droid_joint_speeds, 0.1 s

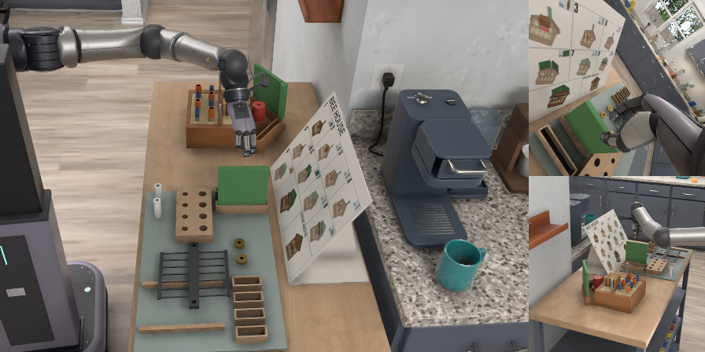R joints 71 70 -85 80 83 -69 27, -189 -629 1024, 0 0 -100, -100 -9 0, 23, tips 13 21 104, 20 58 105, 5 57 105, -8 34 55. Torso joints 799. Base. Camera -1289 -403 1897, 74 -19 -65, -19 -98 6

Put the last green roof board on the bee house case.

[-0.01, 0.10, 0.22, -0.17, -0.26, 0.06, 0.42, 0.71, 0.000, 0.000, 0.000, 0.000, 0.000, 0.000, 0.000, 0.000, 0.000, 0.000, 0.000, 0.000, 0.000, 0.000, 0.000, 0.00]
